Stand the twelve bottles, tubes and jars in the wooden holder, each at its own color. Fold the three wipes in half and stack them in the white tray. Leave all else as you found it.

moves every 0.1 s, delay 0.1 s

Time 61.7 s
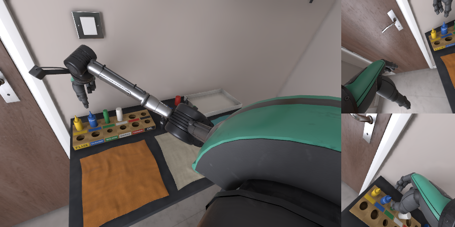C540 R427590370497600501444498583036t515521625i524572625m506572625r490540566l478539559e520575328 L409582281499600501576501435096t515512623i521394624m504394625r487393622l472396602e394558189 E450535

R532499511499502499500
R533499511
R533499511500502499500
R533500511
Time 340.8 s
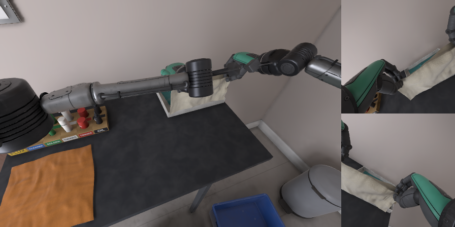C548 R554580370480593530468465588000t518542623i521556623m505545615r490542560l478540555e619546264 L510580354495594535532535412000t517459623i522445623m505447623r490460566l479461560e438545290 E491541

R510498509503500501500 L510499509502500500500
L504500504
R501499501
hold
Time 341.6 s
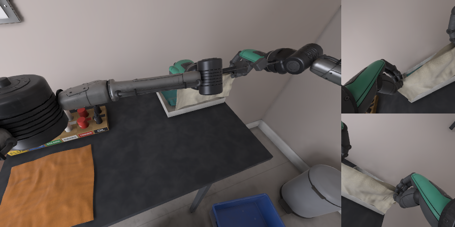C548 R558580374480592533469462587000t518542623i521556623m505545615r490542560l478540555e619546264 L513580357495593537532537413000t517459623i522445623m505447623r490460566l479461560e441545290 E491541

R499500499
hold
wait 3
Rm500502503
Rm500507505
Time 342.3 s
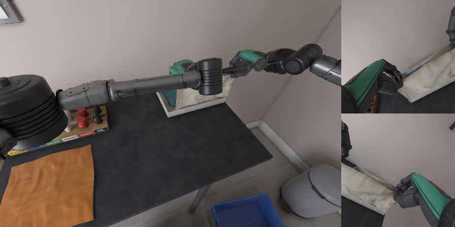C548 R558580373480592533469462587000t518542623i521556623m505546615r490542560l478540555e619546264 L513580357495593537532537413000t517459623i522445623m505447623r490460566l479461560e441545290 E491541

hold
Rm499506505
Rm499503504
Rm500503503
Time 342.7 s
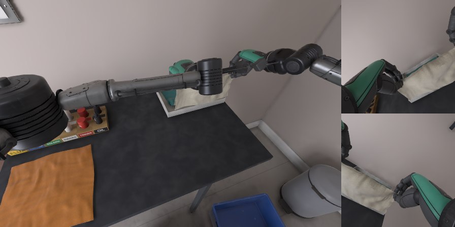C548 R558580373480592533469462587000t517542623i521556623m504553620r490542560l478540555e619546264 L513580357495593537532537413000t517459623i522445623m505447623r490460566l479461560e441545290 E491541

Rm500503503
Rm500503503
hold
hold
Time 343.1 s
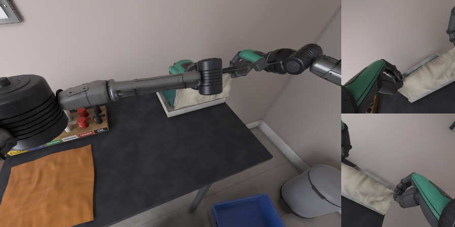C548 R558580373480592533469462587000t517542623i521556623m504556625r490542560l478540555e619546264 L513580357495593537532537413000t517459623i522445623m505447623r490460566l479461560e441545290 E491541

hold
hold
hold
hold
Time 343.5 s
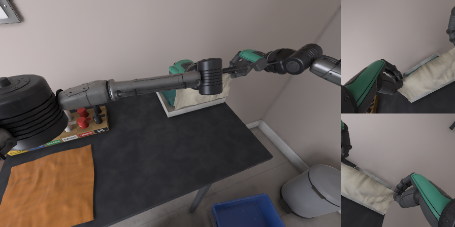C548 R558580373480592533469462587000t517542623i521556623m504557625r490542560l478540555e619546264 L513580357495593537532537413000t517459623i522445623m505447623r490460566l479461560e441545290 E491541

hold
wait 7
R498500504 L499499504501500501500
R496500509 L497499509
R494500515501500500500 L494499515501500500500
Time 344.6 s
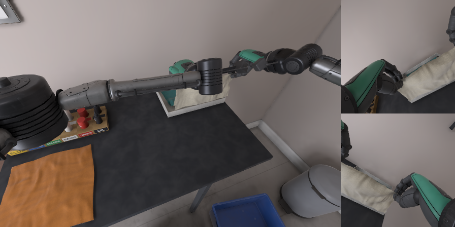C548 R557580375480592533469462587000t517542623i521556623m504557625r490542560l478540555e618547266 L513580359494592538531538413000t517459623i522445623m505447623r490460566l479461560e441545291 E491541

R492500521502500501500e489508517 L492499520502500500500
R491500524503500501500 L491499523503500501500
R491500525 L491499524503501501500
R491500525502500500500 L490499524503500501500
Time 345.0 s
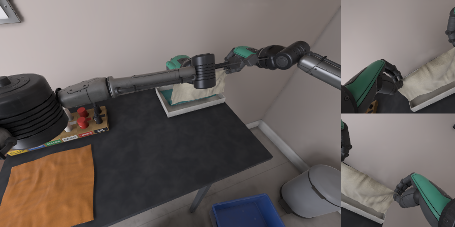C548 R554580383479591535469460586000t517542623i521556623m504557625r490542560l478540555e613551273 L510580367493591540531540414000t517459623i522445623m505447623r490460566l479461560e442545290 E491541

R490499525503500501500 L490498524503500500500e502496501
R491500524503500501500 L491498524503500500500e503495501
R491500524503500501500 L491498524
R491500524503501500500 L491499524502500501500
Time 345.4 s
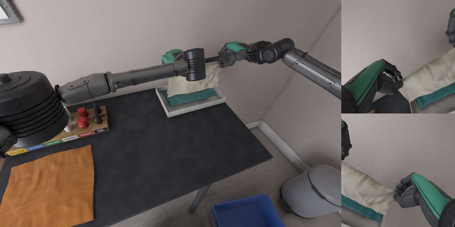C548 R550580395477590538469456585000t517542623i521556623m504557625r490542560l478540555e605555281 L505579379492590543530544415000t517459623i522445623m505447623r490460566l479461560e443543291 E491541

R491500525503501500500 L491498524503500501500
R491500525503500501500 L491498523503500501500
R491500524 L491499523503501501500
R491501524502500501500 L491499524503501501500
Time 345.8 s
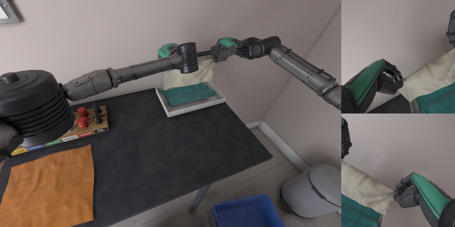C548 R546580406476588541470453583000t517542623i521556623m504557625r490542560l478540555e596556289 L502579389491588547529547417000t517459623i522445623m505447623r490460566l479461560e447543291 E491541

R492504523503501500500 L491501523503500500500
R493510519 L492507520503500500500
R495518513502500500500 L493514516
R498523507 L497520510
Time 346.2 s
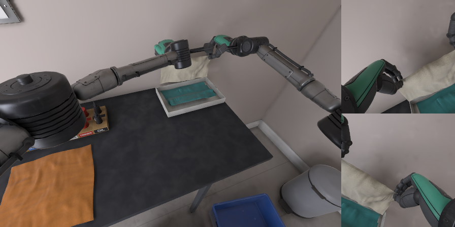C548 R543583414476587543470451582000t517542623i521556623m504557625r490542560l478540555e588558294 L499581397491587549529550418000t517459623i522445623m505447623r490460566l479461560e452545290 E491541

R500524503 L499523504501500500500
R500519500 L500519501
R500513500 L500512499
R500506500 L499505499
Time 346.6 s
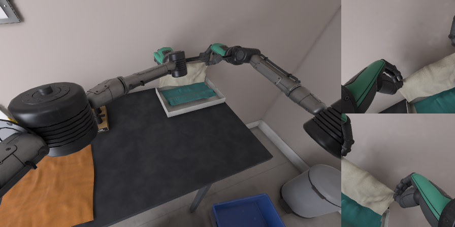C548 R543593415476587544470450582000t517542623i521556623m504557625r490542560l478540555e585561294 L498589399491586550529550418000t517459623i522445623m505447623r490460566l479461560e455548289 E491541

hold
hold
hold
hold
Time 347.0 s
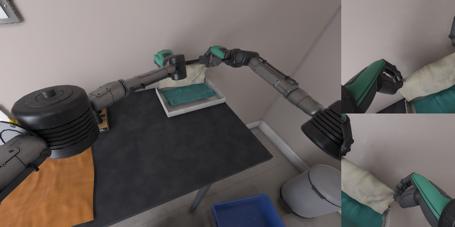C548 R543593415476587544470450582000t517542623i521556623m504557625r490542560l478540555e585561294 L498590399491586550529550419000t517459623i522445623m505447623r490460566l479461560e455549289 E491541

hold
R500502497 L501503498
R501505495 L502506495
R502509493 L503509493e498501500
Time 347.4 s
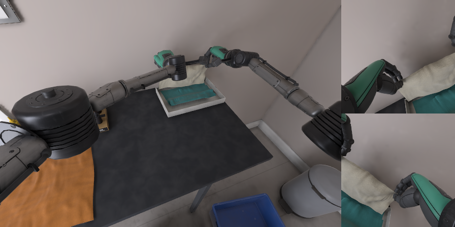C548 R543595414476587544470450582000t517542623i521556623m504557625r490542560l478540555e586562293 L498592398491586550529550419000t517459623i522445623m505447623r490460566l479461560e455549289 E491541

R503509492500500501500 L503511492500499500500e498501500
R504511491 L503511491e498504500
R503512491 L503513491499500500500
R503510492 L503511491
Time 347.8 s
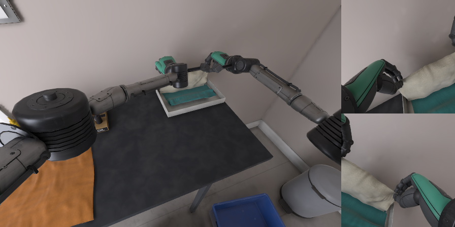C548 R544599411475586544471450582000t517542623i521556623m504557625r490542560l478540555e589564290 L499596395490586550529550419000t517459623i522445623m505447623r490460566l479461560e454551288 E491541

R503510491 L503511491
R503510490e509501493 L503511491
R503510490 L503512490e498512497
R504510490 L503511490e498513497
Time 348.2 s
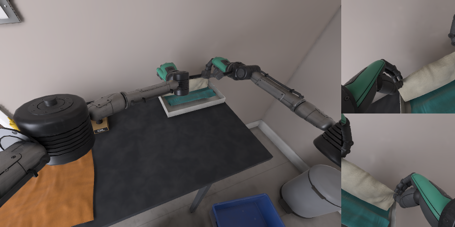C548 R545604407476586544471450582000t517542623i521556623m504557625r490542560l478540555e592565288 L501601391490586549529550418000t517459623i522445623m505447623r490460566l479461560e452554288 E491541

R503510490 L504511490e498509498
R503508492 L503509492
R502506494 L502507494
R501503496 L501504496
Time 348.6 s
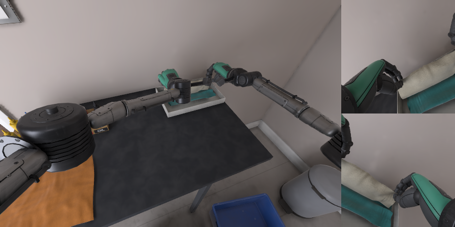C548 R547607404475586544471450582000t517542623i521556623m504557625r490542560l478540555e594566285 L502605388491586549529550418000t517459623i522445623m505447623r490460566l479461560e451557287 E491541

hold
hold
hold
R501502498 L501502498
R502504496 L502505496
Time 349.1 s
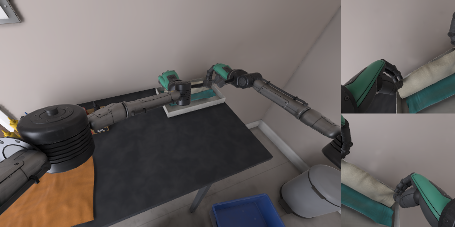C548 R547608403475586544471450582000t517542623i521556623m504557625r490542560l478540555e595567284 L502606387491586549529550418000t517459623i522445623m505447623r490460566l479461560e451558287 E491541

R503506493 L503508493
R504507491 L504509491
R504508490 L504509490
R504509490 L504509491
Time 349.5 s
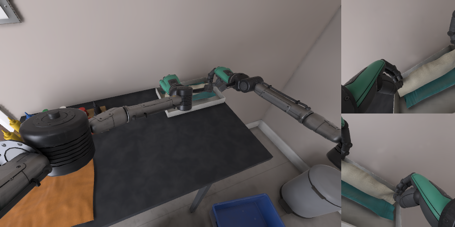C548 R548611400475586544471450582000t517542623i521556623m504557625r490542560l478540555e597568282 L504610384491586549529550418000t517459623i522445623m505447623r490460566l479461560e451560286 E491541

R504508491500500499500 L503510491499500500500e500510496
R504508491499500499500 L504510490498500500500e499512495
R504507490498501499500 L503509490498500499500
R503507490497500499500 L504508490497500499500
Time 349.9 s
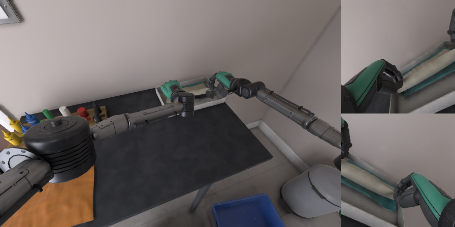C548 R550615396477587543471452583000t517542623i521556623m504557625r490542560l478540555e599569278 L505614380491587548530548417000t517459623i522445623m505447623r490460566l479461560e450564284 E491541

R503506492497500499500 L503506491
R502504494 L503505493498500499500
R501503496499500500500
hold
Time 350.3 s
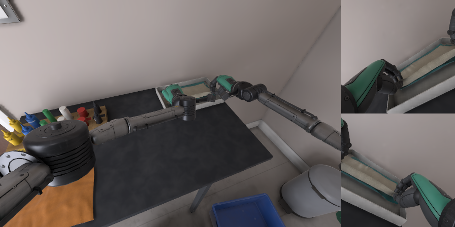C548 R551617393477589540470454584000t517542623i521556623m504557625r490542560l478540555e601569277 L506616377492589545530545416000t517459623i522445623m505447623r490460566l479461560e450565284 E491541

hold
R500499500
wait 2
R501500500498500499500 L501501499498500500500
R502501499496500498500 L502502499496500499500
R502501499495500498500 L502502500496500498500
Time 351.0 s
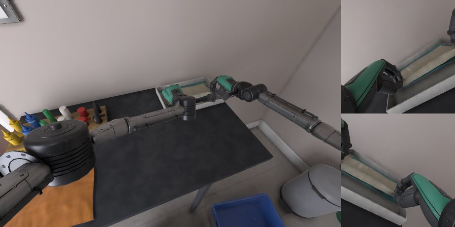C548 R551617393479590538470457585000t517542623i521556623m504557625r490542560l478540555e601568278 L507616377493590543530543415000t517459623i522445623m505447623r490460566l479461560e451565284 E491541

R502502500496500499500 L502502500496500498500
R501501500497500499500
hold
hold
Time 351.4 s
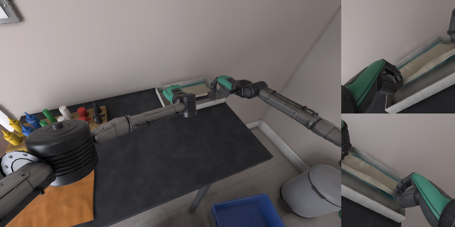C548 R552618393480592534469461587000t517542623i521556623m504557625r490542560l478540555e600567279 L507617377494592539531539413000t517459623i522445623m505447623r490460566l479461560e451564284 E491541

hold
Rt497492501i500510502m500506499
hold
Ri500511502m500506499
Rt499496501i500511502m500508500
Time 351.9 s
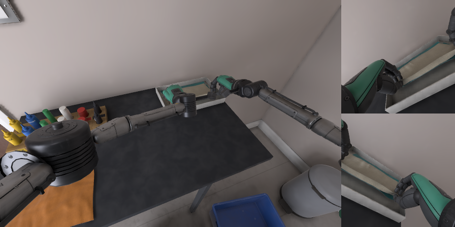C548 R552618393480592534469461587012t515536624i521564624m504562624r490542560l478540555e600567279 L507617377494592539531539413000t517459623i522445623m505447623r490460566l479461560e451565284 E491541

Ri500511502m500508501
Ri500510501m500509501
Ri500508500m500509501
Ri500508499m500509500
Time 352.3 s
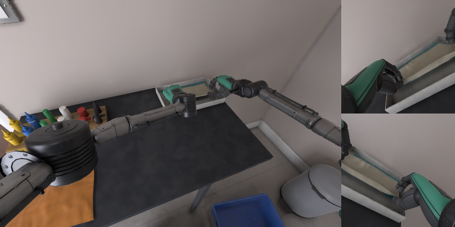C548 R552618393480592534469461587026t514534624i521577626m504572625r490542560l478540555e600567279 L507617377494592539531539413000t517459623i522445623m505447623r490460566l479461560e451565284 E491541

Ri500506499m500509500
hold
Ri500502500
hold
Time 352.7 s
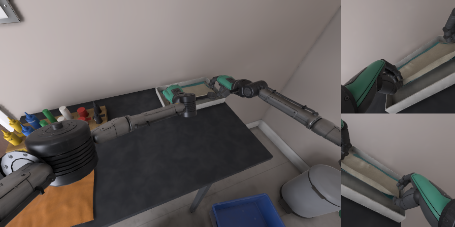C548 R552618393480592534469461587034t514534624i521584625m504582625r490542560l478540555e600567279 L507617377494592539531539413000t517459623i522445623m505447623r490460566l479461560e451565284 E491541

Lt498507501i499493502m499492503
Li498491501m500493500
Li498490502m500493500
Li499491501m500493500
Li500490501m500491501
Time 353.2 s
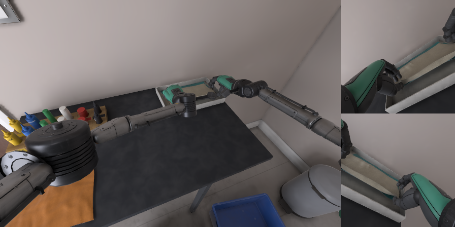C548 R552618393480592534469461587035t514534624i521584625m504582625r490542560l478540555e600567279 L507617377494592539531539413012t515465624i520436625m505440623r490460566l479461560e451565284 E491541

Li501490501m500491502
Li501490500m500491501
Li500490500m500491501
Li500491500m500491501
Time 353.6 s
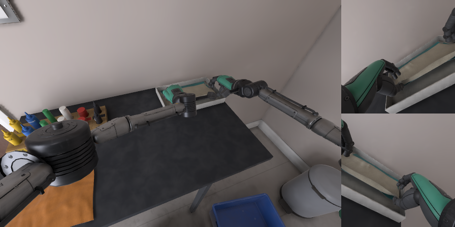C548 R552618393480592534469461587035t514534624i521584625m504582625r490542560l478540555e600567279 L507617377494592539531539413025t515466624i521423625m504428625r490460566l479461560e451565284 E491541

Lm500491500
hold
hold
hold
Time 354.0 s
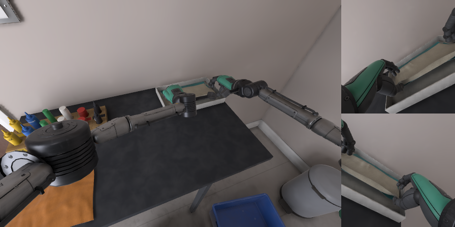C548 R552618393480592534469461587035t514534624i521584625m504582625r490542560l478540555e600567279 L507617377494592539531539413034t515466624i521416626m504418625r490460566l479461560e451565284 E491541

R500496500 L500495499499500500500
R501490499499500500500 L500490499498500499500
R501483499497500499500 L501484499497500499500
R501480498495500499500 L501480498495500498500
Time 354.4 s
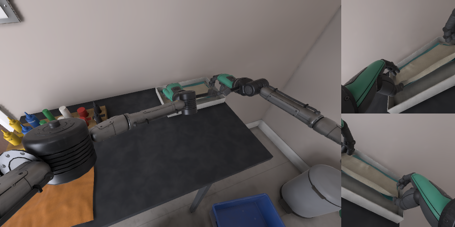C548 R552613392481593531469464588035t514534624i521584625m504582625r490542560l478540555e601566279 L508613376495593536531536412034t515466624i521416626m504418625r490460566l479461560e450563285 E491541

R500479497493499498500 L501478498493500497500
R501480496491500497500 L501480497491500497500e495484506
R502481496491500497500 L502482496491500497500e496479508
R502483496490500497500 L502482496491500497500e497478507
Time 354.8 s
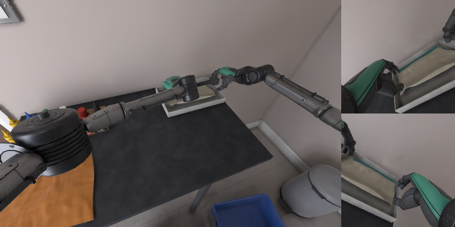C548 R553606391484596521467474591035t514534624i521584625m504582625r490542560l478540555e602562281 L508606375499597526533525409034t515466624i521416626m504418625r490460566l479461560e448557287 E491541

R501484496490500497500 L502483496490500496500e498481506
R500484496491500496500 L501484496490500496500e500484505
R501488496492500497500 L501487497492500497500e500489503
R501490498494500498500 L501490498495500498500e501491502
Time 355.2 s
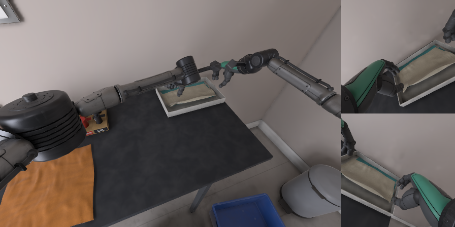C548 R554600389488599508466488593035t514534624i521584625m504582625r490542560l478540555e601558284 L509599373504599513534511407034t515466624i521416626m504418625r490460566l479461560e447550289 E491541

L501496499497500499500e501495501
L500498500
hold
hold
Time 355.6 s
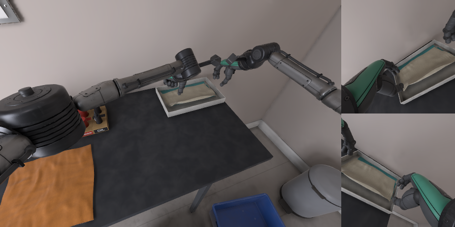C548 R554599388489599506466491594035t514534624i521584625m504582625r490542560l478540555e600557285 L509598372504599510534508406034t515466624i521416626m504418625r490460566l479461560e448549289 E491541

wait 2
R497499496 L497500496
R494499491 L494499491
R489499484 L488499483
R484499477499500500500e510496492 L483499477499500500500
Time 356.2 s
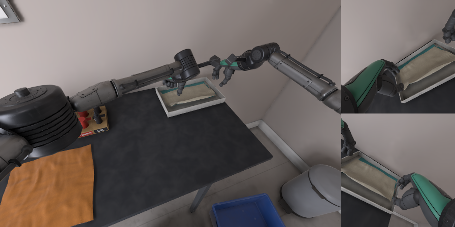C548 R552599386489599506466491594035t514534624i521584625m504582625r490542560l478540555e602557283 L507598370504599511534509406034t515466624i521416626m504418625r490460566l479461560e442550289 E491541

R481499473 L481500473
R480499472499500499500 L480500471498500500500
R480500472 L480500470
R480500472498500500500 L480500471498500499500
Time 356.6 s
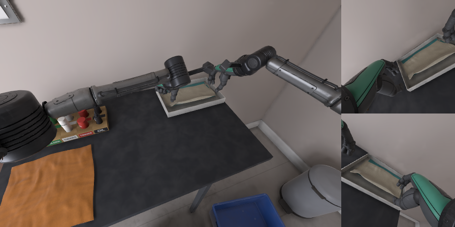C548 R543599373490599505466492594035t514534624i521584625m504582625r490542560l478540555e606556279 L498598357505599510534507406034t515466624i521416626m504418625r490460566l479461560e428552287 E491541

R480499472498500500500 L480500471e470499492
R480499472 L480500471e471499491
R480499472 L480499471498500500500
R480499472499500500500 L480499471
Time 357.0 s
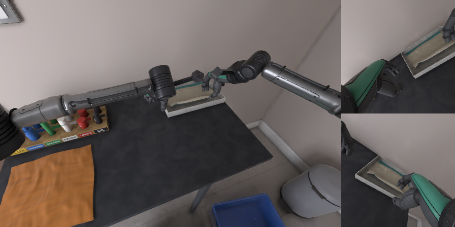C548 R536598363490599503467493594035t514534624i521584625m504582625r490542560l478540555e608556276 L491598347506599509534506406034t515466624i521416626m504418625r490460566l479461560e416553283 E491541

R479500472498500499500 L480499472
R478500473 L479500473499500500500
R476499475 L476501475498500500500
R475500477499499500500 L474501476
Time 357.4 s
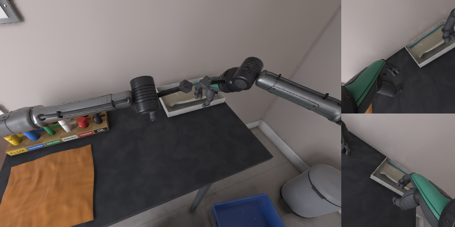C548 R527598351491600502467495594035t514534624i521584625m504582625r490542560l478540555e608558276 L482598335506600507534505406034t515466624i521416626m504418625r490460566l479461560e405554277 E491541

R473501479 L473501479e472494481
R471501481 L471501481
R469501484 L469500484
R468501486e480510515 L468501486499500500500
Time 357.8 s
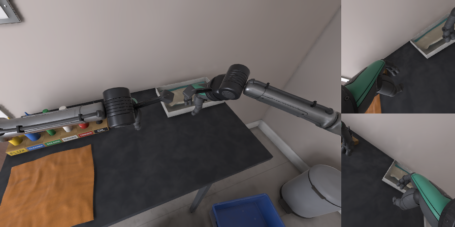C548 R516599343491600501466496594035t514534624i521584625m504582625r490542560l478540555e603562280 L470599326506600506534504406034t515466624i521416626m504418625r490460566l479461560e393552268 E491541

R467501488499500499500e478509516 L468501488
R467501488e476510515 L468501488
R468501488e476510513 L468501487
R468502487e475510512 L468502487
